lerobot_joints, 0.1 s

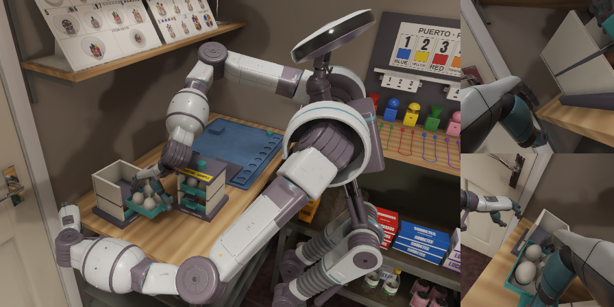R joints 125 1 -117 104 62 -81 125, 628 190 129, -1 0 -100, 96 -27 -1, 119, tips 22 -28 144, 31 139 149, 7 139 150. L joints 58 40 -33 65 125 -40 -79, 886 307 32, 43 -49 -76, -57 51 -64, 60, tips 21 -18 153, 30 -98 155, 6 -98 155. Torso joints 475. Base. Camera 94 1073 931, 23 -83 -51, -95 -29 5
{"right_j1.pos": 124.7, "right_j2.pos": 1.4, "right_j3.pos": -116.6, "right_j4.pos": 103.6, "right_j5.pos": 62.5, "right_j6.pos": -80.7, "right_j7.pos": 125.0, "right_grip.pos": 100, "right_thumb_x.pos": 21.6, "right_thumb_y.pos": -28.5, "right_thumb_z.pos": 144.2, "right_index_x.pos": 30.5, "right_index_y.pos": 138.7, "right_index_z.pos": 148.7, "right_middle_x.pos": 6.6, "right_middle_y.pos": 138.8, "right_middle_z.pos": 149.9, "left_j1.pos": 58.3, "left_j2.pos": 40.4, "left_j3.pos": -32.7, "left_j4.pos": 65.2, "left_j5.pos": 125.4, "left_j6.pos": -39.7, "left_j7.pos": -78.9, "left_grip.pos": 51, "left_thumb_x.pos": 21.5, "left_thumb_y.pos": -17.6, "left_thumb_z.pos": 153.4, "left_index_x.pos": 29.7, "left_index_y.pos": -98.2, "left_index_z.pos": 154.8, "left_middle_x.pos": 6.0, "left_middle_y.pos": -98.3, "left_middle_z.pos": 154.5, "t1.pos": 475.0, "forward.pos": 0.0, "left.pos": 0.0, "turn_left.pos": 0.0}

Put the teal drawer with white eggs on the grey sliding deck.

{"right_j1.pos": 124.8, "right_j2.pos": 2.1, "right_j3.pos": -116.7, "right_j4.pos": 104.0, "right_j5.pos": 61.3, "right_j6.pos": -80.4, "right_j7.pos": 125.7, "right_grip.pos": 100, "right_thumb_x.pos": 19.3, "right_thumb_y.pos": -15.9, "right_thumb_z.pos": 148.3, "right_index_x.pos": 29.8, "right_index_y.pos": 116.1, "right_index_z.pos": 155.1, "right_middle_x.pos": 6.4, "right_middle_y.pos": 128.2, "right_middle_z.pos": 151.9, "left_j1.pos": 58.3, "left_j2.pos": 40.4, "left_j3.pos": -32.8, "left_j4.pos": 65.3, "left_j5.pos": 125.3, "left_j6.pos": -39.7, "left_j7.pos": -78.9, "left_grip.pos": 51, "left_thumb_x.pos": 21.5, "left_thumb_y.pos": -18.2, "left_thumb_z.pos": 153.3, "left_index_x.pos": 29.7, "left_index_y.pos": -98.4, "left_index_z.pos": 155.0, "left_middle_x.pos": 5.9, "left_middle_y.pos": -99.0, "left_middle_z.pos": 154.4, "t1.pos": 475.1, "forward.pos": 0.0, "left.pos": 0.0, "turn_left.pos": 0.0}
